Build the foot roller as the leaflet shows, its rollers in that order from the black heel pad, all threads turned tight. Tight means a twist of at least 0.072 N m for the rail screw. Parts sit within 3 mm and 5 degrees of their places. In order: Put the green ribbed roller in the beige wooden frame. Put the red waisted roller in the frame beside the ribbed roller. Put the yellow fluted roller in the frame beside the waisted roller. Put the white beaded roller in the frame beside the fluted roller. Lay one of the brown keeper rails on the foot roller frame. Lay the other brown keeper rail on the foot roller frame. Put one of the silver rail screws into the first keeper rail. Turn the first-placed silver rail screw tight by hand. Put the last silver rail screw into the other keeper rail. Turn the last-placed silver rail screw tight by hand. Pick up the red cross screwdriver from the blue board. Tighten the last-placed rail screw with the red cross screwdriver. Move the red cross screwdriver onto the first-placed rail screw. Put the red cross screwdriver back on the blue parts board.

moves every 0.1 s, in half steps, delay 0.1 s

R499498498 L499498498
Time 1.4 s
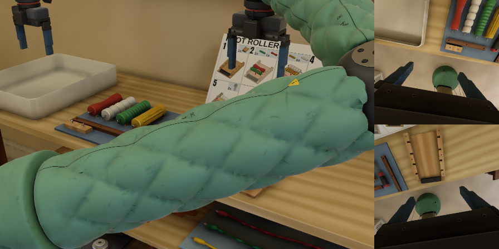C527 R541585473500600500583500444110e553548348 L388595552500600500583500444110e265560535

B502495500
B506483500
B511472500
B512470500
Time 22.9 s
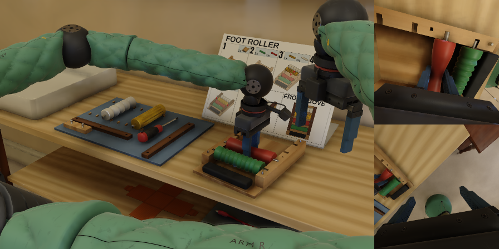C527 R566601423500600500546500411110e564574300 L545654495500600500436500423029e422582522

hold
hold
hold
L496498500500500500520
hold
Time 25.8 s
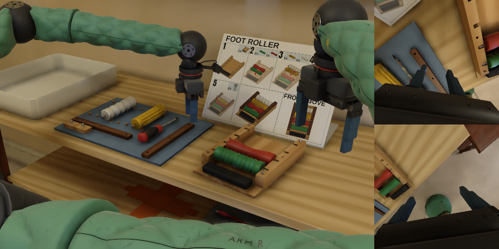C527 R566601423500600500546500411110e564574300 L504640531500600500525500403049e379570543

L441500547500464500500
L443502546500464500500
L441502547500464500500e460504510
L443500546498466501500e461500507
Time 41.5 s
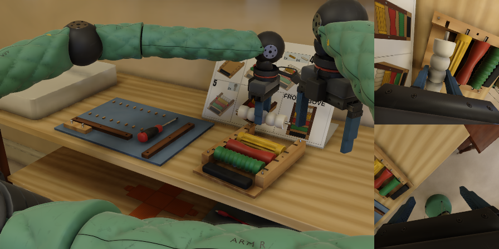C527 R566601423500600500546500411110e564574300 L559639519500600500442499419038e429578516

L515544490502506499500
L499528498
hold
L497496499
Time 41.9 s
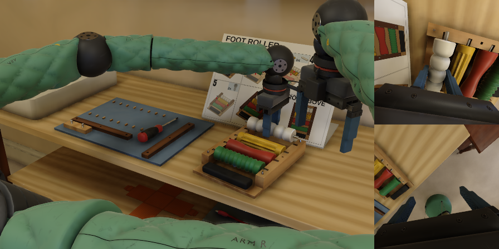C527 R566601424500600500546500411110e564573300 L563647517500600500437500422038e435584510

hold
L497500499
L496518502
L496534502
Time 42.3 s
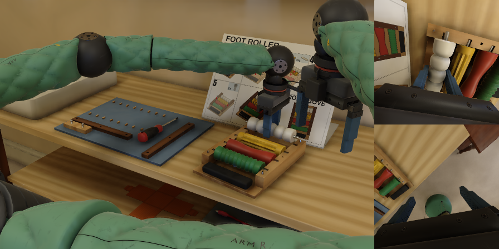C527 R566601423500600500546500411110e564574300 L563647517500600500437500422038e436584510

L496534502500502500500e522530481
L497520499e519520481
L496508497
hold
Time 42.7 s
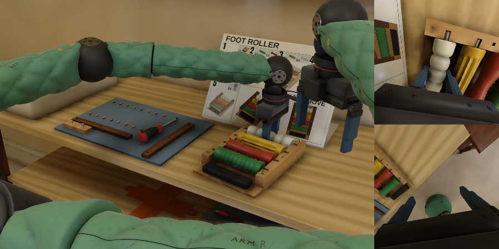C527 R566601423500600500546500411110e564574300 L563654517500600500436500423038e436587510

hold
hold
L497500499499500498510
hold
hold
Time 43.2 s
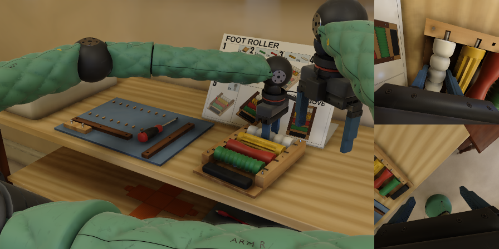C527 R566601423500600500546500411110e564574300 L563655517500600500436500423048e436587510

hold
hold
hold
hold
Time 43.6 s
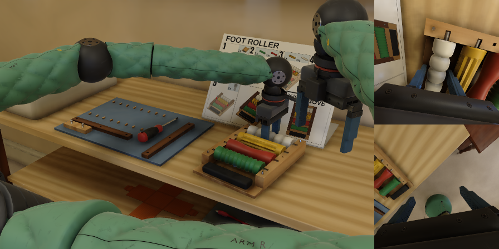C527 R566601423500600500546500411110e564574300 L563655517501600500436500423048e436588511

hold
L496496500
hold
hold
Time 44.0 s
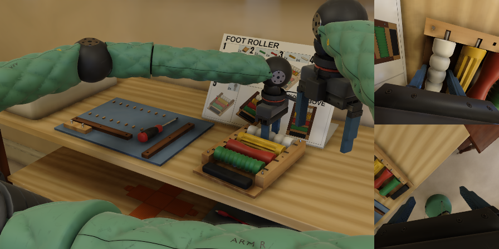C527 R566601423500600500546500411110e564574300 L563655517500600500436500423048e436588511

hold
L497464499
L495432498500498500500
L479420500500488500500e498466496
L462428500500480500500
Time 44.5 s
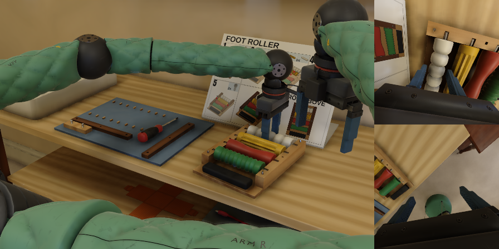C527 R566601423500600500546500411110e564574300 L563648517500600500437500422048e435584511

L449450502500472500500
L442480502498466501500
L442498502498464501500
L442500502500464500500e463496529
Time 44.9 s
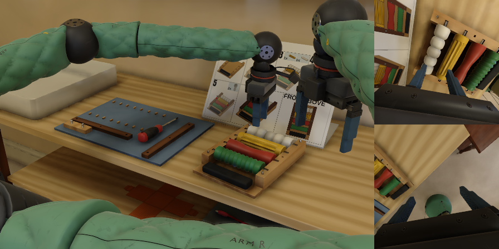C527 R566601423500600500546500411110e564574300 L553638517500600500454500411048e425577519

L442500502500466500500e464494526
L437500502498464501500e462498527
L437502502498464501500e464502526
L440502503500466500500e463502524
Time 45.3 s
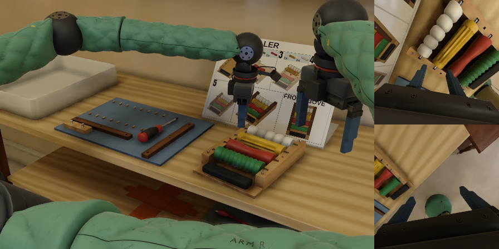C527 R566601423500600500546500411110e564574300 L540639518500600500480500402048e413573527

L440502503500464500500e462500523
L440500503498464501500e466502521
L440500503498466501500e463500520
L440502503500466500500
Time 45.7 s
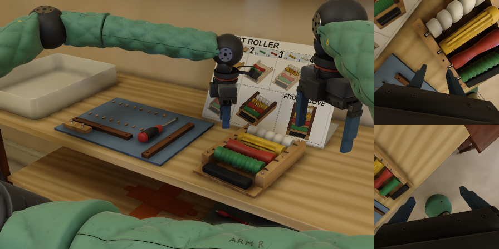C527 R566601423500600500546500411110e564574300 L528639518500600500507500400048e402571534

L440502503500464500500
L440500503498464501500
L439500501498464501500
L439502501500466500500e460494515
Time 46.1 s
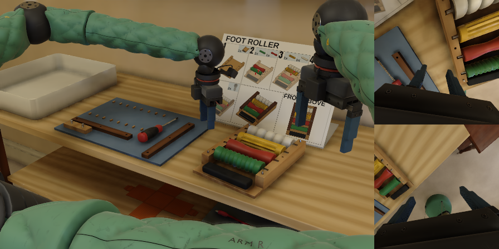C527 R566601423500600500546500411110e564574300 L517640519500600500530500405048e390569539

L440502503500466500500
L442500502498464501500
L442500502498464501500
L440500503500466500500
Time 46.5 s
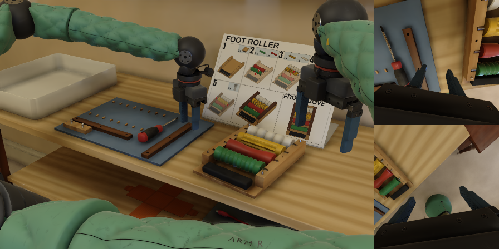C527 R566601423500600500546500411110e564574300 L502641519500600500558500419048e378567542

L440502503500466500500e462494509
L445502502500468500500
L454500502500472500500
L466500500500480500500
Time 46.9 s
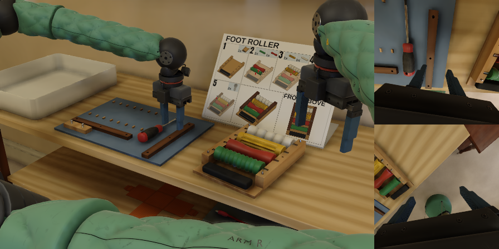C527 R566601423500600500546500411110e564574300 L490642520500600500577500436048e367564545

L481498499498490501500
hold
L497498499500500500500
L497498499
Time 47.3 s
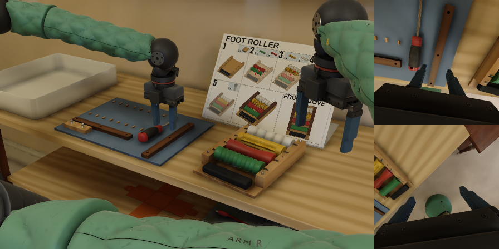C527 R566601423500600500546500411110e564574300 L485643520500600500583500444048e363564546

L499498503500500500484
L505512513
L512530523
L513544525
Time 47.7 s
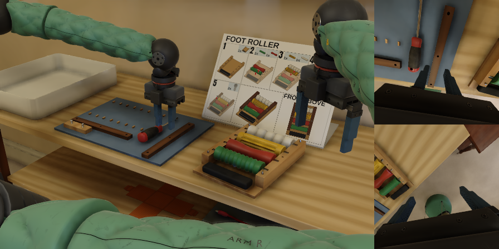C527 R566601423500600500546500411110e564574300 L486644521500600500583500444032e364565546

L510548519e523528501
L503542510
L498528501502500499500
L497512499
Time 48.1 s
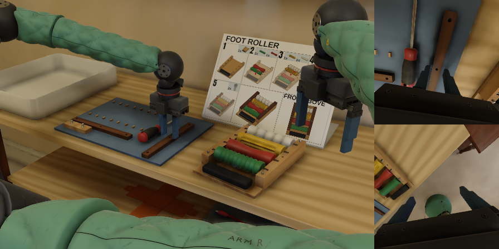C527 R566601423500600500546500411110e564574300 L489654526500600500583500444032e367570546

hold
hold
L497498499500500500468
hold
hold
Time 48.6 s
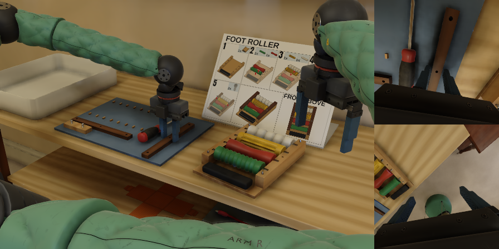C527 R566601423500600500546500411110e564574300 L489656526500600500583500444032e367571546

hold
hold
hold
L499464498
L501432497
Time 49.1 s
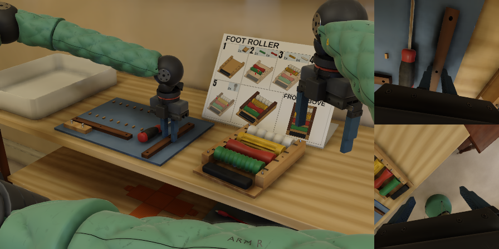C527 R566601423500600500546500411110e564574300 L488656526500600500583500444023e367571546

L516414491e521468489
L536418483e542466482
L564444470500502500500e574482476
L587478463500504500500e599504472
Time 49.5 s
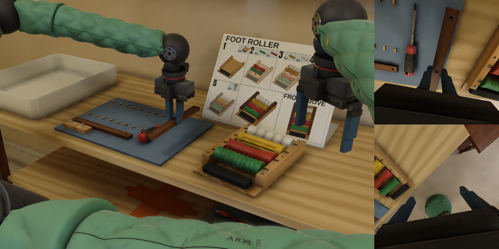C527 R566601423500600500546500411110e564574300 L495639523500600500583500444023e369563544

L595498461500504500500e606514468
L595504458e607516463
L593502457501504497500
L591502458
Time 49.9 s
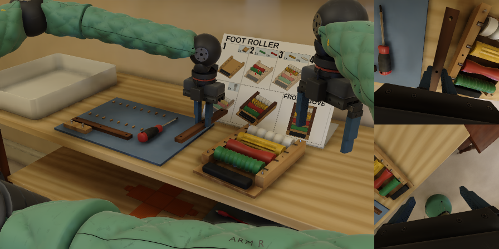C527 R567601423500600500546500411110e564574300 L516639514499600500581500442023e390563537

L595502458501504497500e607526450
L595504458e608522442
L594502459502504499500e606530439
L592502460e601532434
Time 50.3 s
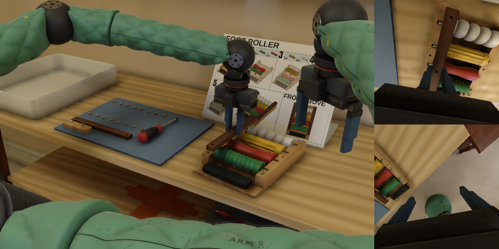C527 R566601423500600500546500411110e564574300 L537640505499600500580500439023e410567527

L592504460501504497500e600532428
L587502463e596534426
L572500468502502499500e583536431
L551500477e564526441
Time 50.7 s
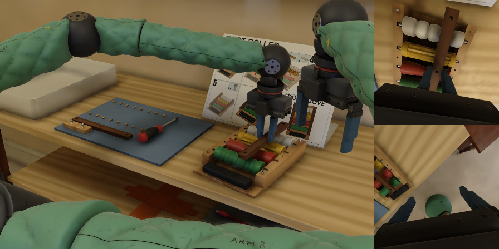C527 R566601423500600500546500411110e564574300 L558641496500600500578500437023e430571513

L524500489499502498500
L505496497
hold
hold
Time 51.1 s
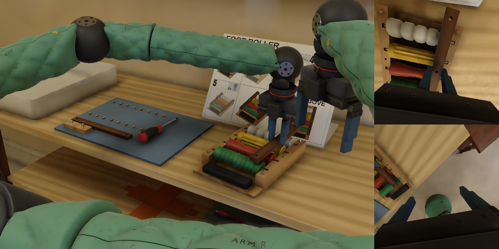C527 R566601423500600500546500411110e564573300 L563642494500600500577500436023e436573507

L506500481
L514504463
L512510464502498499500
L508514477
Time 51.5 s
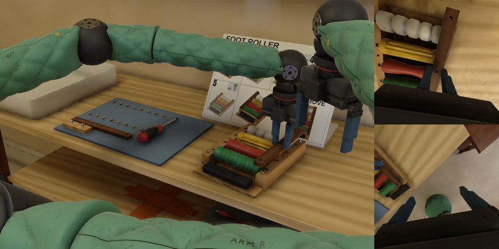C527 R566601423500600500546500411110e564574300 L565643489500600500577500437023e439574505

L503514489500500500500
L498514496
L496512500
L497510499
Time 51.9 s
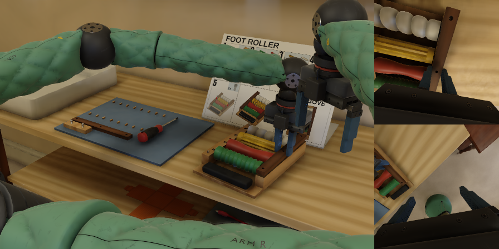C527 R566601423500600500546500411110e564573300 L566647487500600500578500437023e440576503

L497504499
hold
hold
L497498499502500499510
L497498499502500499507
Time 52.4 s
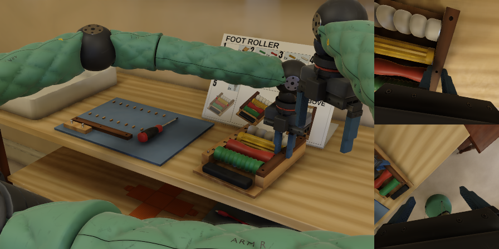C527 R566601423500600500546500411110e564574300 L566648487500600500578500437023e441577504

hold
hold
hold
hold
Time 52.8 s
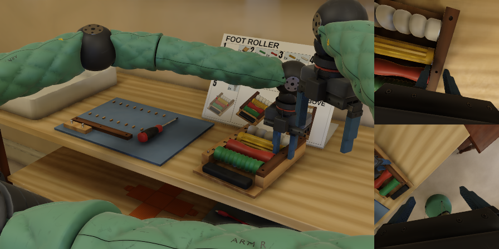C527 R566601423500600500546500411110e564574300 L566648487500600501577500437032e441577504

hold
hold
L497462499e511490483
L490432503500502500500
L458440518500512500500
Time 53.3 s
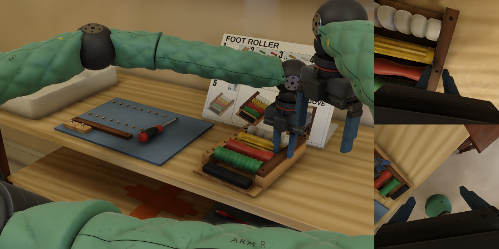C527 R566601423500600500546500411110e564574300 L566646487500600500578500437030e440575503

L422468533500522500500e443488555
L401488544500528500500e428492568
L398498546498530501500e423502568
L397502544498530501500e421506565
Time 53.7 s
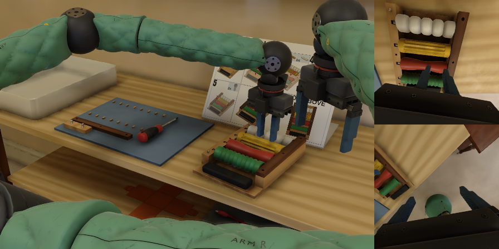C527 R566601423500600500546500411110e564573300 L552637493500600501568501426030e427568515

L396502542500532500500e421506560
L397502544500532500500e417506556
L397504544499530503500e420510550
L393504546499530503500e415512548
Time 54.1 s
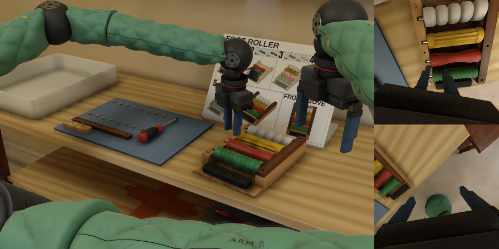C527 R566601423500600500546500411110e564574300 L531638503501600501549500413030e406567530

L397502544498530501500e414512544
L395502545498532501500e413512540
L397502544501532502500e412514536
L397502544501530502500e412516531
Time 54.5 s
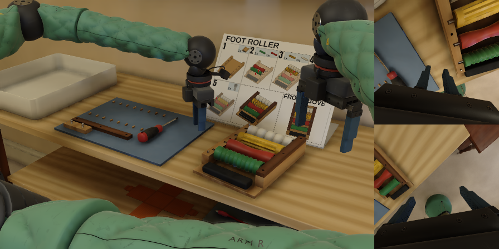C527 R566601423500600500546500411110e564574300 L508639513501600500527500404030e384567541

L398502543498530501500e412516527
L398502543498530501500e412514522
L396502547501530502500e408518520
L396502547501530502500e402516516
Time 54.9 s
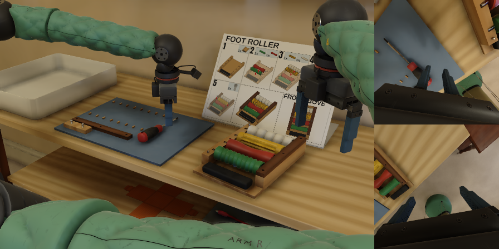C527 R566601423500600500546500411110e564574300 L486640523500600500504500400030e362569547

L397502544500530500500e404514511
L398500543500530500500e408516506
L397502544501530502500e406518503
L398502543501530502500e409518499
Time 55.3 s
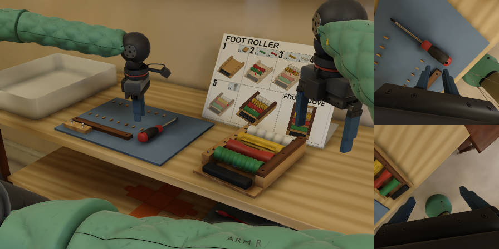C527 R566601423500600500546500411110e564574300 L463641533501600500481501402030e338571549

L398502546500530500500e404520495
L398502546498530501500e404518490
L402502541498530501500e414518487
L420500534501524502500e434512488
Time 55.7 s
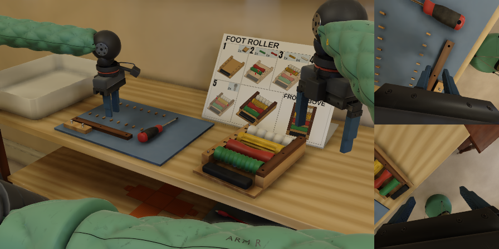C527 R566601423500600500546500411110e564574300 L441642543501600500458500409030e314575548

L439500526501518502500
L468498513
L490498503500502500500
hold
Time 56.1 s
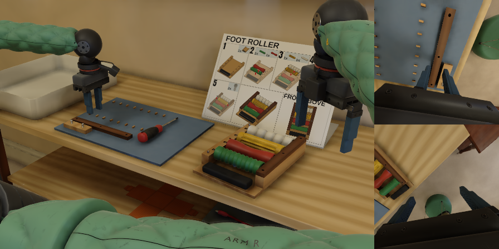C527 R566601423500600500546500411110e564574300 L428643549500600500446500416030e302577545

hold
L507514492500500500503
L518532483
L518546483
